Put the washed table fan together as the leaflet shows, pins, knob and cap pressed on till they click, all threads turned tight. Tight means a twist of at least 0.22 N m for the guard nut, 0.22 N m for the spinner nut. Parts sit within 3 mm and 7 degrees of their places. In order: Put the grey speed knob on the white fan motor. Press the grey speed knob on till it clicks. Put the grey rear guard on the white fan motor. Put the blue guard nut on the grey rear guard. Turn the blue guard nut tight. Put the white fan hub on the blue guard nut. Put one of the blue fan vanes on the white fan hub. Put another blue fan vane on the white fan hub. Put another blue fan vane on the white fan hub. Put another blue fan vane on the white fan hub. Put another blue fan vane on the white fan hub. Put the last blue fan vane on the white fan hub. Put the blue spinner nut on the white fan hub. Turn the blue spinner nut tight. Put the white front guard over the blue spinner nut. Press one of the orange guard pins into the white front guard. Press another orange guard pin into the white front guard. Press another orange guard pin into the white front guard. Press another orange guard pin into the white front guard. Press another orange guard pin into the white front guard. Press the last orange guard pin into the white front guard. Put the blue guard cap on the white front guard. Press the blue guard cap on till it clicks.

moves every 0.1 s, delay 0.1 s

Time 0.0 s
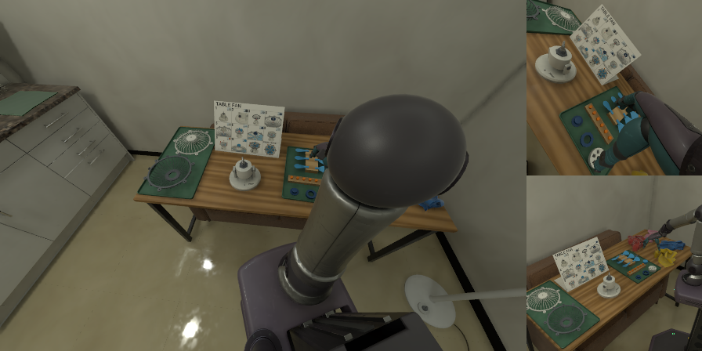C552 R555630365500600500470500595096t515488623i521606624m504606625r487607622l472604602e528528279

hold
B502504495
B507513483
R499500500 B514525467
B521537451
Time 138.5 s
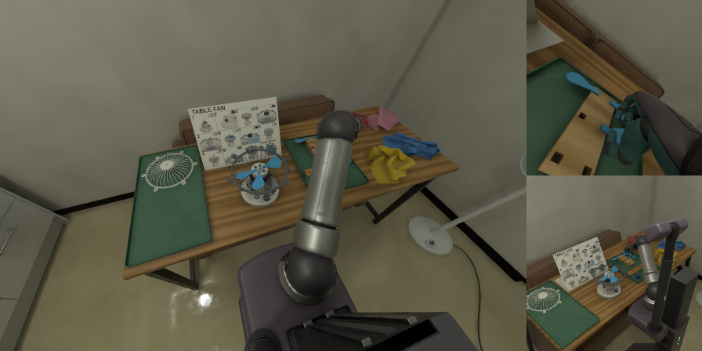C552 R582663437498600508475492596010t518529607i518565608m506544575r490540566l479539560e548571344

R499520499
R499518499
R500510499
hold
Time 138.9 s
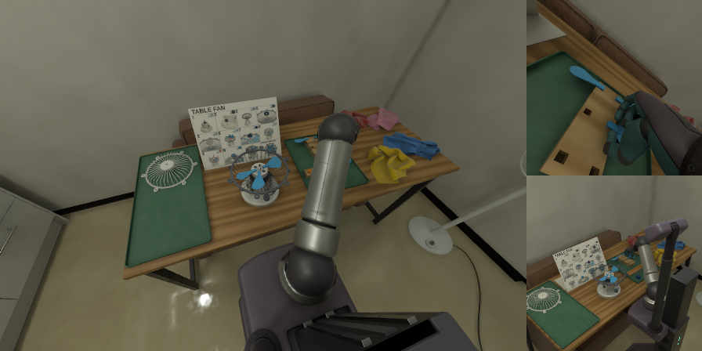C552 R582669437498600507475492596010t518529606i518565608m506544575r490540566l479539560e549574345

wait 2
Rt500505500i501495500
hold
Ri500495500
R499501499t500502501i500495500
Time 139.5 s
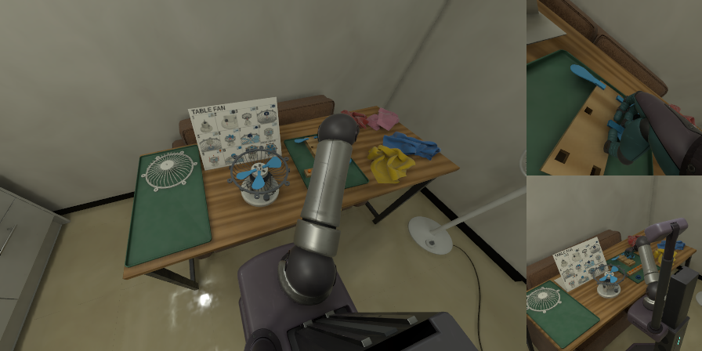C552 R582669437498600507475492596005t518532605i518562608m506544575r490540566l479539560e549575345

Ri500495500
Rt500497501i501498500
Rt500500499i500498498m500500499r500500499
Rt501503498i501496497m500500497r500500497l500500498
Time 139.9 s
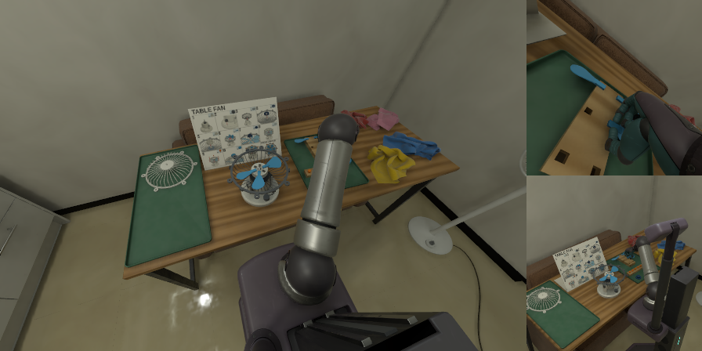C552 R582669437498600508475492596002t518534606i518558608m506544575r490540566l479539560e549575345

Rt501506498i501494497
Rm500500497r500500497l501500497
Rt500507498i501492497m500500497r500500497l501501497
Rm500500497r500500497
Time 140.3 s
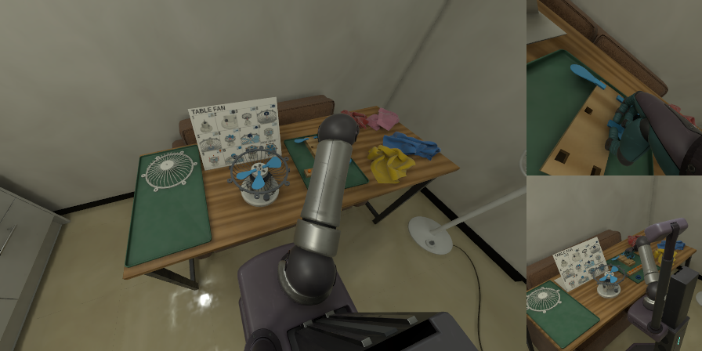C552 R582670437498600508475492596001t518534605i519558608m507544572r490540564l479539557e550575345

R499495499t501507497m500500497r500500497l500500498
R499487499m500500497r500500497l500500498
R496473497500499500500
R491460492500497499500m500500497r500501497l500501498e486477490
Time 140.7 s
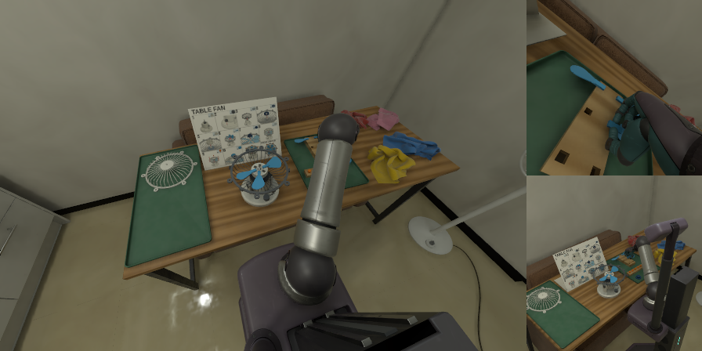C552 R581667436498600507475492596001t518534606i518557608m507544567r490540560l479539554e549573344

R481453485499493498500
R470454477497488496500m500500497l500501498
R460457471496484495500m500501498r499501499
R455462467496481494500
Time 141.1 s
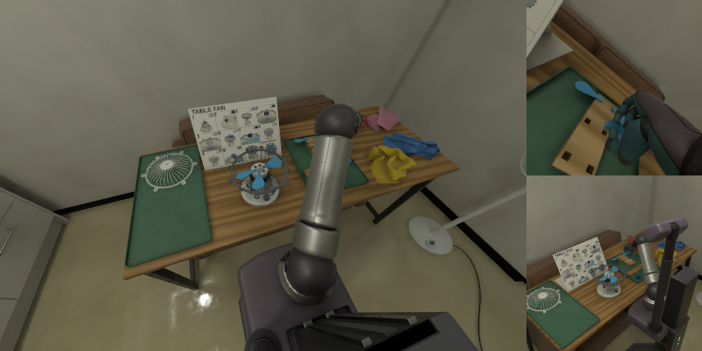C552 R574652431501600506465495594001t518534606i518557608m507544564r491541557l479541552e541560338

R452466465496479493500
R451469464496478493500r500501499l500501499
R450471463496477493500e473471471
R450474463497477493500e473473469
